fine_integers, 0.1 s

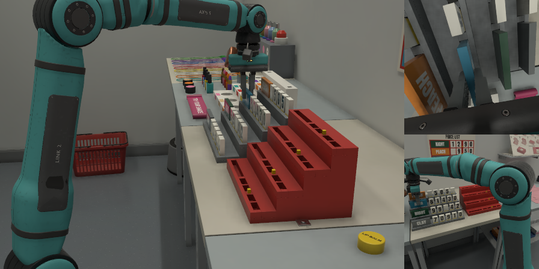R 485 532 114, 0 0 -100, -95 -30 0, 11. Camera 624 -823 432, -19 93 -31, 98 20 -1
48488,53160,11381,-25321,18548,-29,1098

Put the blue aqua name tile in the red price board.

48497,53152,14814,-25323,18552,-24,0
